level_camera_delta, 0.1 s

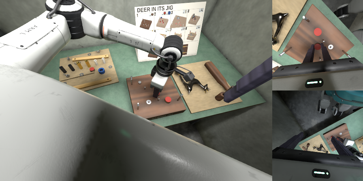R 275 214 84, 0 100 0, -91 0 42, 128. L 105 469 267, 0 100 0, -49 0 -87, 29. Base. Head 25 59. Camera 534, 0 86 51, 100 0 0

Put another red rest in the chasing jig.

R500500500 L500502500500500500515 B500500500
